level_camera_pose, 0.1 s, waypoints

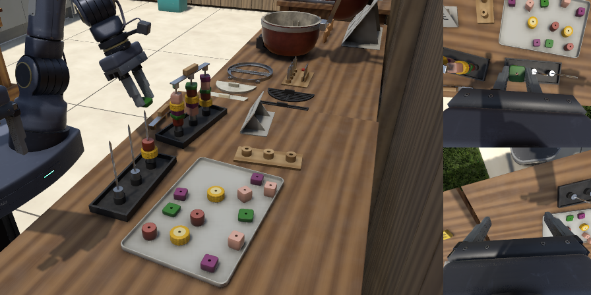R -376 374 541, 0 100 0, 48 0 88, 110. L -186 420 882, 40 91 -15, -35 0 -94, 33. Base. Camera 627, 0 54 84, 100 0 0
R406594385500600500548500588110 L453605470540591485465500406033 B500500500

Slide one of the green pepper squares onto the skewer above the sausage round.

L453607471539591486465500406031 B500500499
